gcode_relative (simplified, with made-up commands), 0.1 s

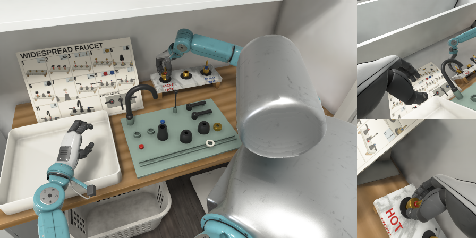R 662 -371 93, -1 0 -100, 97 -24 -1, 27, tips 15 26 124, 21 67 125, 4 69 125. L 588 109 148, 35 -78 -52, -37 39 -84, 40, tips 15 -19 124, 21 -75 125, 4 -74 125. Base. Camera 81 375 709, 40 -60 -69, -82 -57 2

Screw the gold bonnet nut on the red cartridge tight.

T1 G91 G1 X0.8 Y-0.2 Z-0.1 A-0.2 B0.0 C-11.4 S11.6
T2 G91 G1 X0.0 Y0.0 Z0.0 A0.0 B0.0 C0.0 S40.4
